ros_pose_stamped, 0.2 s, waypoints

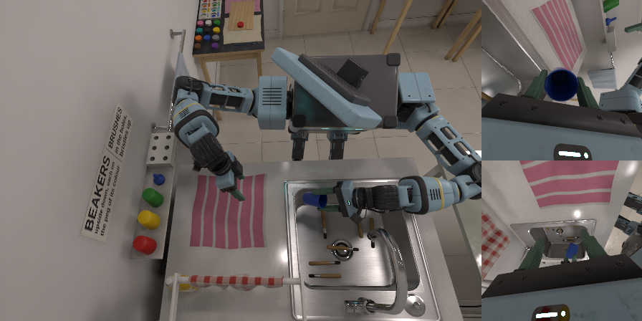R 441 -333 1168, 14 35 -93, -97 -12 -19, 70. L 433 -73 1046, -7 -87 -49, -63 -34 70, 54. Base. Camera 743 -216 1975, -44 -14 -89, -9 99 -11
right_pose: {position: {x: 0.4415, y: -0.3333, z: 1.1682}, orientation: {x: -0.747, y: 0.637, z: 0.060, w: 0.180}}
right_gripper: {position: 0.0701}
left_pose: {position: {x: 0.4334, y: -0.0729, z: 1.0464}, orientation: {x: 0.807, y: -0.305, z: 0.142, w: 0.485}}
left_gripper: {position: 0.0545}
base: {forward: 0.0000, left: 0.0000, turn_left: 0.000}

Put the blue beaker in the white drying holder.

right_pose: {position: {x: 0.4412, y: -0.3035, z: 1.1625}, orientation: {x: -0.729, y: 0.636, z: 0.110, w: 0.227}}
left_pose: {position: {x: 0.4346, y: -0.0812, z: 1.0603}, orientation: {x: 0.800, y: -0.243, z: 0.146, w: 0.529}}
left_gripper: {position: 0.0515}
